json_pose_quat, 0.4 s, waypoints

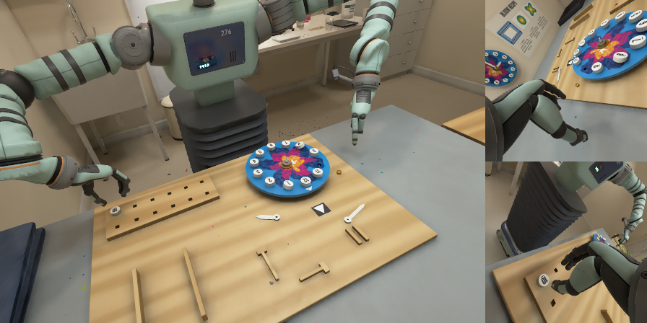R 395 -391 79, 0 1 -100, -35 94 1, 32, tips 12 17 104, 17 62 105, 4 61 106. L 480 236 79, 0 0 -100, -77 64 0, 48, tips 13 2 103, 12 -80 105, 5 -37 62. Base. Camera 914 -239 480, -74 25 -62, 40 91 -10
{"right": {"position": [0.395, -0.391, 0.079], "rotation": [0.000, -0.178, 0.984, 0.003], "gripper": 0.032, "thumb": [0.012, 0.017, 0.104], "index": [0.017, 0.062, 0.105], "middle": [0.004, 0.061, 0.106]}, "left": {"position": [0.480, 0.236, 0.079], "rotation": [0.002, -0.425, 0.905, 0.000], "gripper": 0.048, "thumb": [0.013, 0.002, 0.103], "index": [0.012, -0.080, 0.105], "middle": [0.005, -0.037, 0.062]}, "base": [0.000, 0.000, 0.000]}

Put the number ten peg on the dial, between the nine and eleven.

{"right": {"position": [0.391, -0.406, 0.038], "rotation": [-0.002, -0.175, 0.985, 0.001], "gripper": 0.031, "thumb": [0.013, 0.018, 0.104], "index": [0.018, 0.061, 0.105], "middle": [0.003, 0.062, 0.106]}, "left": {"thumb": [0.013, 0.002, 0.104], "index": [0.013, -0.080, 0.105], "middle": [0.005, -0.036, 0.062]}}
